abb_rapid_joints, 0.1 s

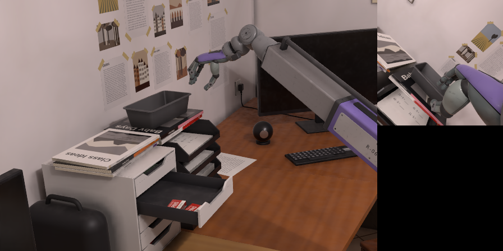R joints 27 116 263 33 -68 -35, 816 -264 442, 35 6 -93, 92 15 36, 36, tips 15 23 122, 21 75 123, 4 72 123, -12 73 119, -28 74 108. Torso joints 515. Camera 82 1229 846, 44 -84 -31, -89 -45 -6
MoveAbsJ [27.2,115.9,263.1,32.8,-67.6,-35.1], vmax, fine, tool0;
g_MoveTo 35.7;
Set_thumb [14.9,22.6,122.0];
Set_index [21.0,74.5,122.9];
Set_middle [4.0,72.1,122.8];
Set_ring [-12.4,72.6,119.2];
Set_little [-27.7,73.9,107.7];
Set_torso [515.2];

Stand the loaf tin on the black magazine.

MoveAbsJ [28.3,116.7,251.9,33.4,-69.1,-35.4], vmax, fine, tool0;
g_MoveTo 34.8;
Set_thumb [14.7,22.2,122.1];
Set_index [21.0,72.6,122.8];
Set_middle [4.1,71.6,122.7];
Set_ring [-12.4,72.7,119.1];
Set_little [-27.8,74.0,108.1];
